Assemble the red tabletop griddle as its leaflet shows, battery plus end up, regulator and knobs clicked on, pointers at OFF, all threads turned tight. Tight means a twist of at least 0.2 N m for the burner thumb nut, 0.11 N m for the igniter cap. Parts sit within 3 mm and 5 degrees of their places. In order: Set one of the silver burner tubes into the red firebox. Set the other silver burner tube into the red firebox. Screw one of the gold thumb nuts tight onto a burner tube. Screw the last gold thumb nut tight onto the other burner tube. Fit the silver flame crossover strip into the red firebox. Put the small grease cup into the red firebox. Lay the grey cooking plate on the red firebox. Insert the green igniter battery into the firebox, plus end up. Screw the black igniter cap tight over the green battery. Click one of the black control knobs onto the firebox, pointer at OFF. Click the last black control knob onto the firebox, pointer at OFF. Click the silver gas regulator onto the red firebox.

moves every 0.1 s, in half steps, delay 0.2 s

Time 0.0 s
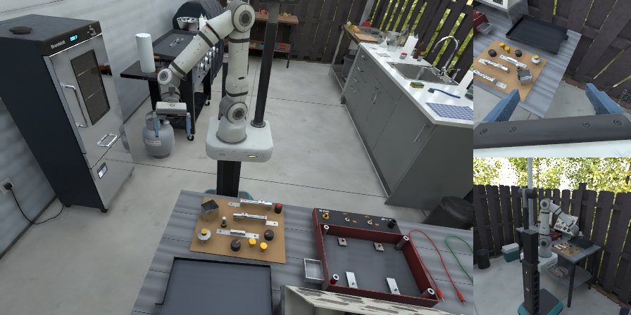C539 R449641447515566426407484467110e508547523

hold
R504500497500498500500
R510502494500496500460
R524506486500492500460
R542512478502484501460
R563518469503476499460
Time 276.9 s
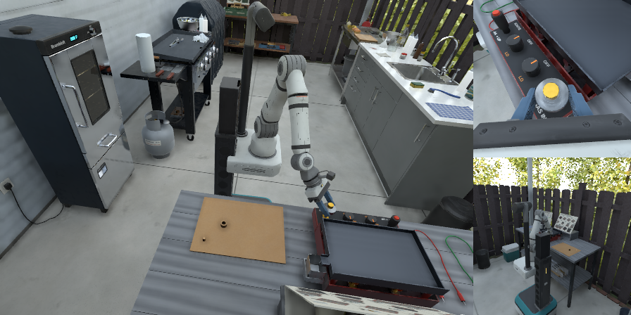C539 R609692405557570457439501421051e562585494

R500508500
R500510500
R500510500
R500510500
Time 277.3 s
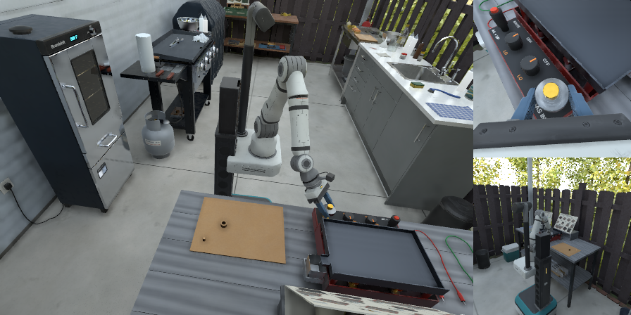C539 R609695405557570457439501421051e562585493

R500508500
R500500500
hold
hold
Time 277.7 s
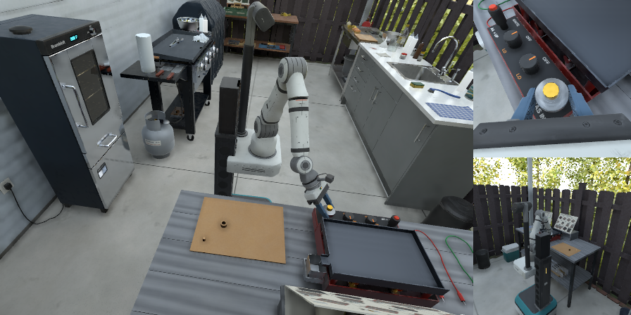C539 R609696405557570457439501421051e562586492

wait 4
R500504500
R499508502
R500512500
R500514500
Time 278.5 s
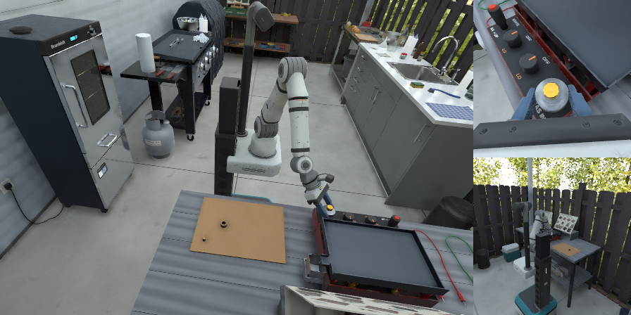C539 R609696405557570457439500421051e563586492

R500516500
hold
hold
hold
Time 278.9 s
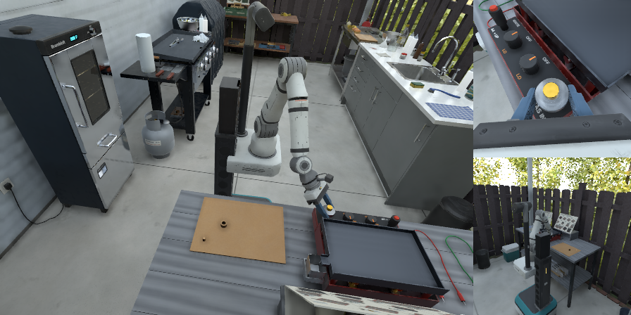C539 R609696405558569456439500420051e562586491

hold
R500500500502500501500
R498500499
R498498499
R498494499
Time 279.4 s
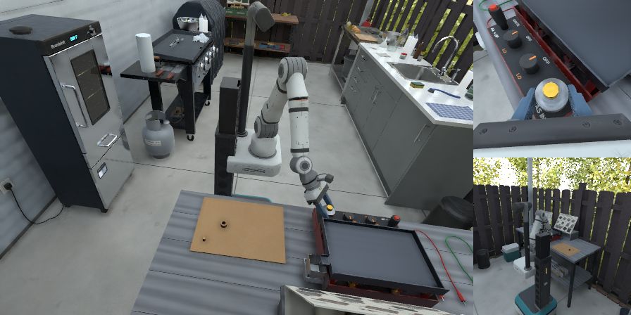C539 R609696405557570457439500420051e562586492

hold
hold
R499498502500500500500
hold
hold
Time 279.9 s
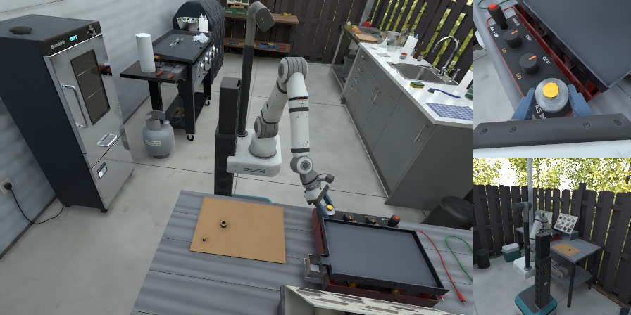C539 R609696405557570457439500420051e563586492

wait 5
R500498500500500500510
R500500500500500500509
hold
hold
hold
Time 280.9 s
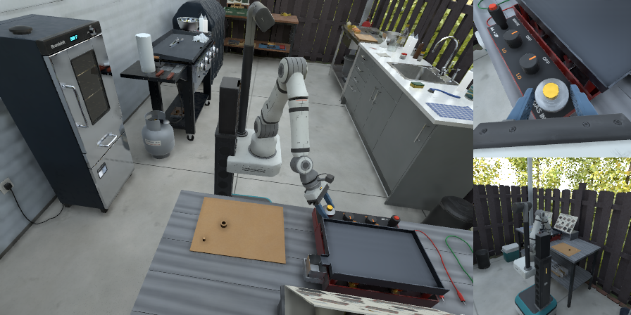C539 R609696405557570457439500420061e563586492

R499496502
R496488503
R494480503
R491474504
R489466508
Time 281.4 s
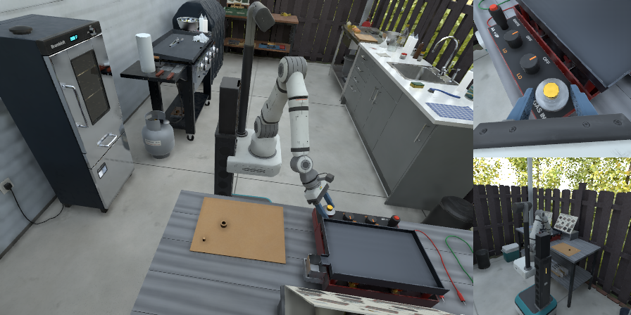C539 R608694406557570457439500420060e562585494

R487458511500500500520
R483448514
R481440514
R477432517
